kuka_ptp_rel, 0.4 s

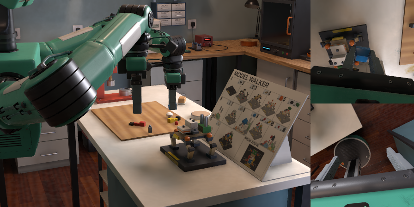R joints 132 66 -101 125 -59 102 -110, 398 -299 1110, 0 0 -100, -14 -99 0, 110. L joints 106 27 -100 95 104 -87 58, 590 81 979, 0 0 -100, 15 99 0, 31. Torso joints 549. Base. Camera 215 -1369 1425, 20 94 -28, 98 -21 -1

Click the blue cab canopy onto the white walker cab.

L: PTP_REL {A1 -0.14, A2 -7.85, A3 -1.95, A4 -6.37, A5 1.24, A6 2.43, A7 16.27}
L: GRIP(0.0)
